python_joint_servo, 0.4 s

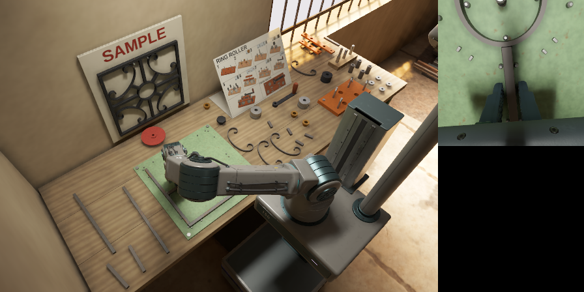R joints 21 65 -52 109 73 48 67, 305 -414 22, 0 0 -100, 2 100 0, 19. Torso joints 581. Base. Camera 612 192 1134, -40 -47 -79, -76 65 0
arm.servo_j([0.361, 1.137, -0.907, 1.895, 1.276, 0.846, 1.174])
arm.gripper.move(0.019)
torso.move(0.581)
base.move(0.000, 0.000, 0.000)

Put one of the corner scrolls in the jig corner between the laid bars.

arm.servo_j([0.346, 1.075, -0.954, 1.943, 1.229, 0.870, 1.199])
